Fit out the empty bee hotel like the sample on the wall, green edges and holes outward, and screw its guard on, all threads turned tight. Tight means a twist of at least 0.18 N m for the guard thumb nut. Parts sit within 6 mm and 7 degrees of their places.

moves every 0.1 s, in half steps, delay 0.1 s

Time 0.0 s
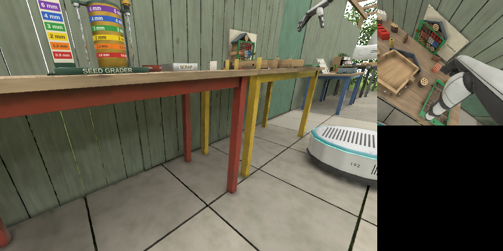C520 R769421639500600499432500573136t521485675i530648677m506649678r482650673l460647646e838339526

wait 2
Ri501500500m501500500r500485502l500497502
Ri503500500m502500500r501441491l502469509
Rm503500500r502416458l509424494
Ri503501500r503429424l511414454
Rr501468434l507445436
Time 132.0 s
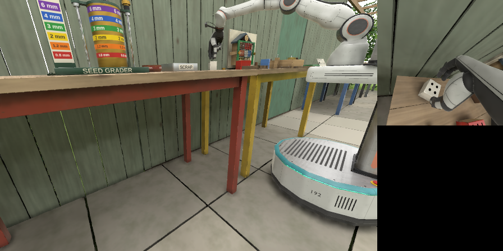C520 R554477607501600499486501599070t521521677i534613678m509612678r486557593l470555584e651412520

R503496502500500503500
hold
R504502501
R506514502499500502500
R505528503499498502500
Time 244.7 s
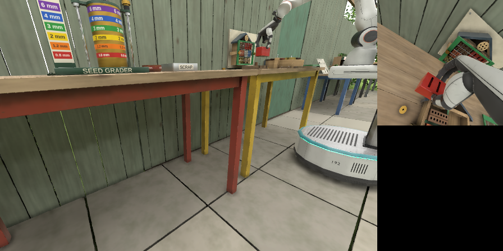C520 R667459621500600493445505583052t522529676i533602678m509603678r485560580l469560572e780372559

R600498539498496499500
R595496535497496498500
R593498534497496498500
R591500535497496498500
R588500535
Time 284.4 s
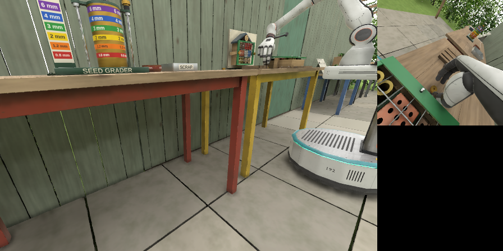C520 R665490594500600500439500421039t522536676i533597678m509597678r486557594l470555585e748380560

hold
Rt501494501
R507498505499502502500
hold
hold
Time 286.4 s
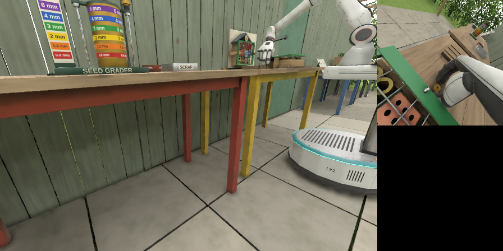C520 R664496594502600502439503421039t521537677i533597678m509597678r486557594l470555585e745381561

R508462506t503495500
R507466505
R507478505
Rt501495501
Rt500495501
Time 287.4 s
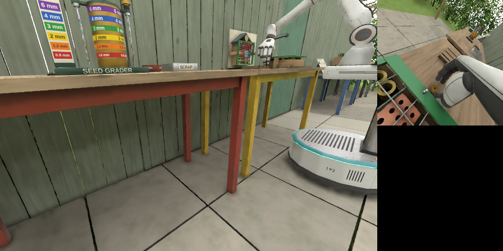C520 R665492594499600499439499421041t522534677i533597678m509597678r486557594l470555585e748380561

R504532501
R506520502t501498500
hold
Rt502499500
hold
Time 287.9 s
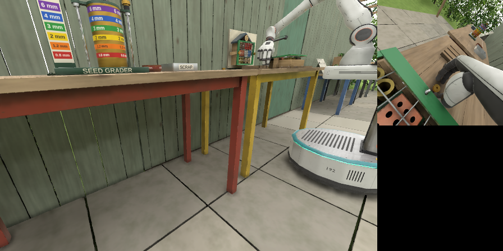C520 R664496594501600501439502421041t520535677i533597678m509597678r486557594l470555585e746381561

R509504504
R509488504t502498500
R509472504t503498500
R508462503
R506464502
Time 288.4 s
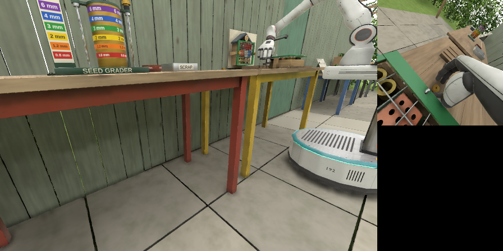C520 R665493594500600500439500421039t522536676i533597678m509597678r486557594l470555585e747381561

R505476503
Rt500498501
hold
Rt499498500
R503500500t499499500
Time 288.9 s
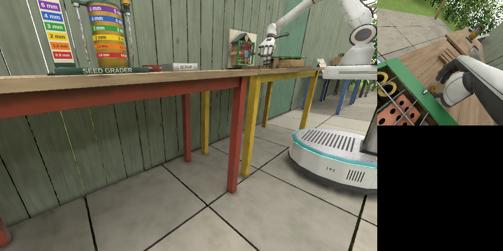C520 R665489594499600499439498421041t523535677i533597678m509597678r486557594l470555585e748380560

R501516498500500500500
R498532499t499500500
R500538500500498500500
R503532500
R504518501
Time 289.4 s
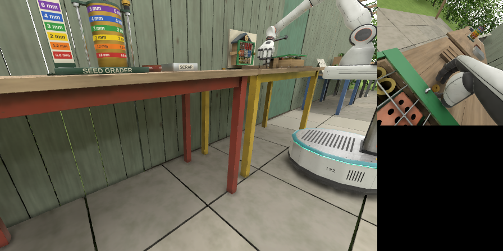C520 R664495594500600500439500420040t521536677i533597678m509597678r486557594l470555585e746381562

hold
hold
hold
Rt501502500i500498500m500497500
Rt501505500i500496500m500495500
Rm500495500
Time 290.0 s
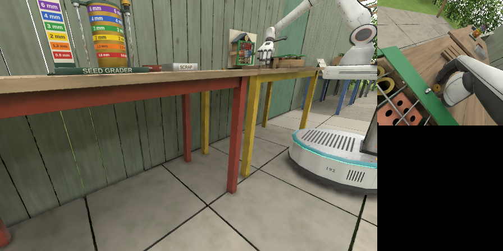C520 R664497594501600501440501420038t520537677i533597678m509597678r486557594l470555585e745382562

Rt501504500i500496500m500495500
Rt501503500i500496500m500495500
R504500501498502503500t501503500i500496500m500495500
R504500501t500503500i500496500m500495500
Rt500504500i500496500m500495500
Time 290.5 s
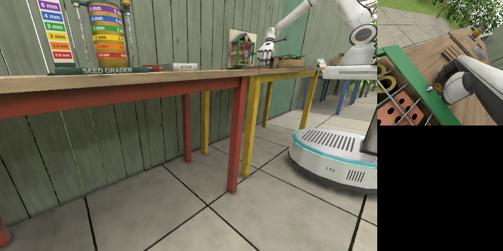C520 R665497594500600500440500420024t521545676i533591678m509589678r486557594l470555585e745382562

Rt500498500i500496500m500500499
Rt501504499i500499500m500497499l501500499
Rt502513496i499496498m500494497r500501496l501501497
Rt503521493i499492497m499490496r500500496l501501496
R503494500t502522493i498491497m499489496r500500496
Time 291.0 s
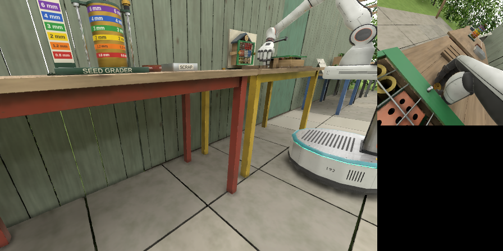C520 R665497594500600500439500421019t521546676i534588678m509586678r486557593l470556584e746382562

R503472500i498489497m499489496r500500496l501501496
R504446501r500500496
R507418500t501517495i498490497m500491496r500501496l501501497
R512404501500496500500t501515495i499491497m500492496r500501496l500501497
R523398502500492500500t501517495i499490497m500491496r500501496l500500497
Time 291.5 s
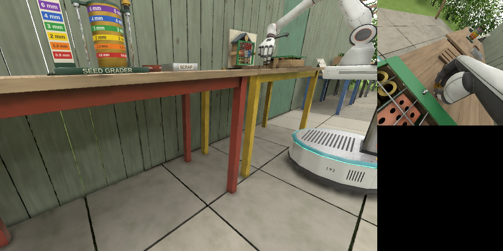C520 R665487594499600500439499421016t522549676i533588678m508585678r486558586l470557578e749379559

R538404502498488499500t501520494i498489497r499501496l500501497
R563434505498482499500m500491496r499501496l500501497
R579466509498476499500
R575494509498478499500r500502498l500501498
R555510505500482497500
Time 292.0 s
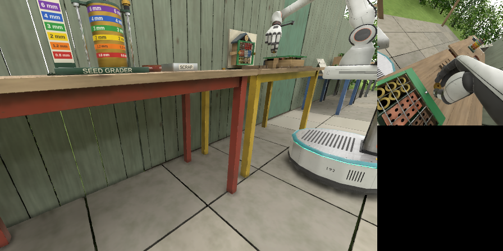C520 R678467596497600500451499413016t522548676i533588678m508585678r486559581l469559573e758374554

R530510502
hold
hold
Rt499513496i499492497m500494498r499501499
hold
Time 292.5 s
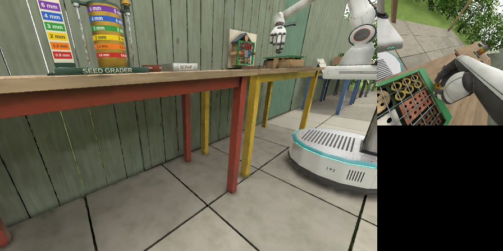C520 R685469597498600500458499409016t522548676i533588678m508585678r486560580l469560572e759374554

R498502503502496497500
R494504505505494496500i499493498
R495506504
R502504501
R504506501
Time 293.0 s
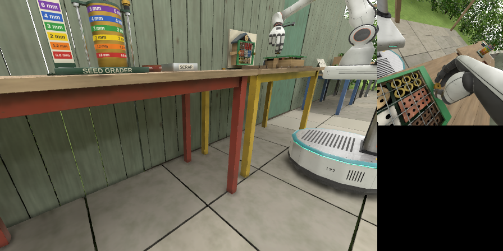C520 R684470597500600502460502408017t521548676i534587678m508585678r485561579l469560572e757375555

R503506500
hold
Rt501515495i498492497m500492496
Rt501518494i498491497
Rt502520494i498490497m500491496
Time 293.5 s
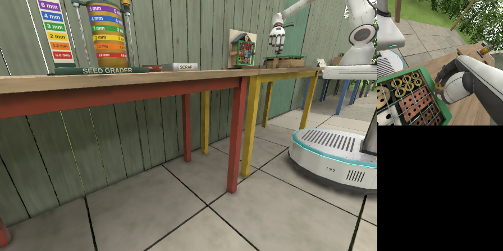C520 R684471598500600502460502408017t521548676i534587678m508585678r485561579l469560572e757375555

hold
R501506498502502501500
R500512500i498489497
R502514501
R502516501
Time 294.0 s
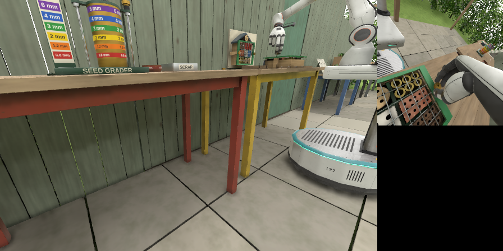C520 R684471597500600502459502409016t521549676i534588678m509584677r485561579l469560572e758374555

hold
R502512501500500500500
Rt500519494i498487496m500494499
hold
R502510501500506500500
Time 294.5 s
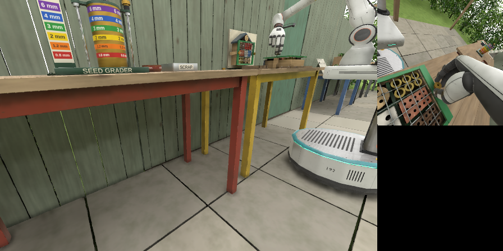C520 R684472597499600502459502409015t522549676i534588678m509583676r485561579l469560572e758374555

R503510500500536500500t500517494i497488496m500495498
R503512500500568500500
R504512498500590500500t502516495m500495498
R504510498502596501500
R505510496502592501500
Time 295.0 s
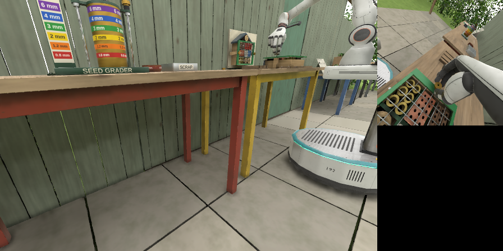C520 R684472597501600501424502435015t519549675i534588678m509584677r485561579l469560572e766371547

R505510496502586501500t504515496i497489497
R507510497502574501500
R507510497502562501500t505515496
R504512498503554500500i498488496
R504512498503550500500
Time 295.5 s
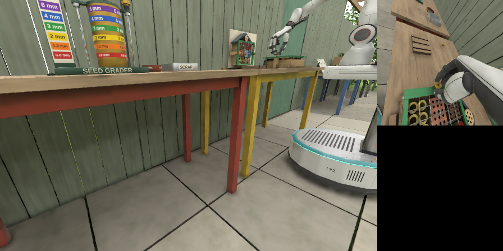C520 R684472596502600499400502504016t520549676i534589678m509584677r485561579l469560572e779368530

R506510499501546498500t501515496i498487496m500496500
R507512497501542498500
R504512498501538498500
R504512498501536498500
R504512498501536498500
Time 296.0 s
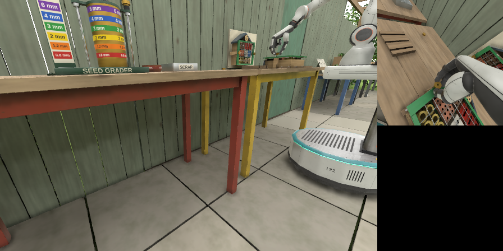C520 R684473596502600499410503544016t522549676i534589678m509584677r485561579l469560572e786368524

R504512498500536497500
R504512498500536497500
R504512498500536497500
R504510498501536498500
R503506500501540498500
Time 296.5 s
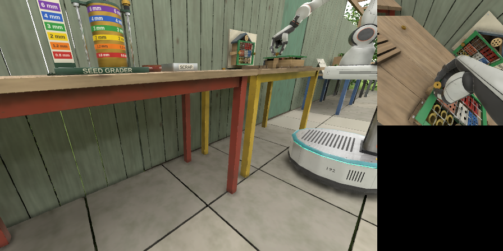C520 R684474595503600497430504571015t521549676i535589678m509583677r485561579l469560572e788368524

R503506500498548499500
R502508501498554499500
R502508501500556497500
R503508500500570497500t504514495i497486495
R502510501500590497500
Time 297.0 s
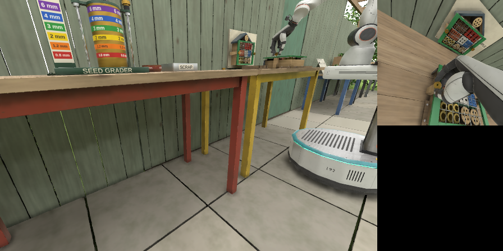C520 R683474595501600496463504593015t520550676i535589678m509584678r485561579l469560572e784368527

R503510502500598497500
R504510501498602496500
R504510501498602496500
R503508502498602496500
R503508502497600498500t504516496m500501500
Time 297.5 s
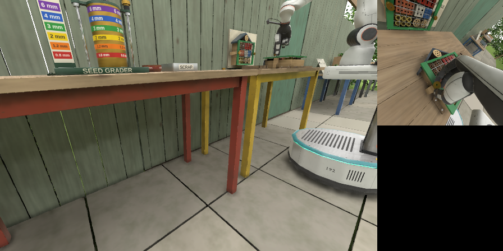C520 R682474596498600497554504584014t521549676i534588677m509581677r485561579l469560572e761370536

R506508502497602498500
R507508500497602498500
R507508500496602499500t503517495i497489497m500496498
R509506501496594499500
R508502503496586499500t503516495i498488497m500495498
